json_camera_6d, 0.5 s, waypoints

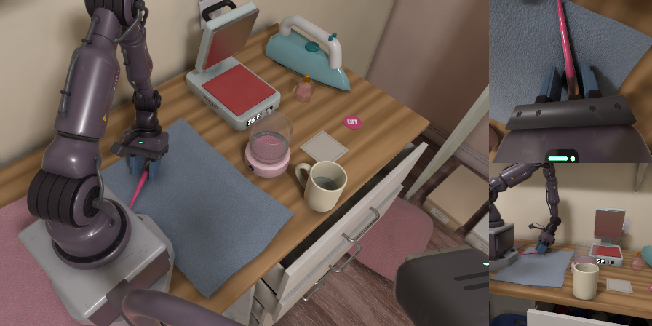R -247 17 921, -14 88 45, -97 -22 12, 36. Camera 792, 3 -58 -81
{"arm": {"position": [-0.247, 0.017, 0.921], "rotation": [-0.206, 0.420, -0.884, -0.968, -0.219, 0.122], "gripper": 0.036}}

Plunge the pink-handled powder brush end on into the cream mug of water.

{"arm": {"position": [-0.247, 0.016, 0.921], "rotation": [-0.207, 0.421, -0.883, -0.968, -0.220, 0.123], "gripper": 0.000}}
